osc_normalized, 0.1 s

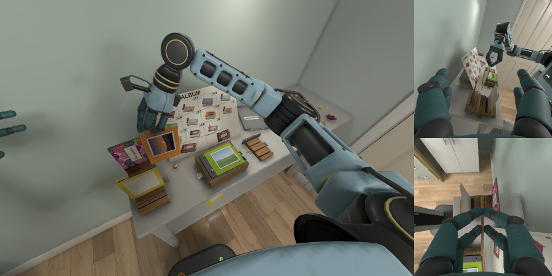R 472 31 287, -4 55 -83, 99 10 2, 0, tips 19 -7 130, 19 6 130, -19 8 131, -19 -7 131. L 474 303 363, 22 -97 -15, -93 -25 26, 112, tips 19 66 131, 19 -66 131, -19 -66 131, -19 66 131. Base. Head -20 49. Camera 127 -26 590, 62 -23 -75, -34 -94 0

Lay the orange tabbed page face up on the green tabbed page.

[-0.010, -0.097, 0.001, 0.025, 0.085, -0.067, 1.00, 0.000, 0.000, 0.000, 0.000, 0.000, 0.000, 0.000, 0.000, 0.000, 0.000, 0.000, 0.000, 0.000, 0.000, 0.000, 0.000, 0.000, 0.000, -1.00, 0.000, 0.000, 0.000, 0.000, 0.000, 0.000, 0.000, 0.000, 0.000, 0.000, 0.000, 0.000, 0.000, 0.000, 0.000, 0.000, 0.000]
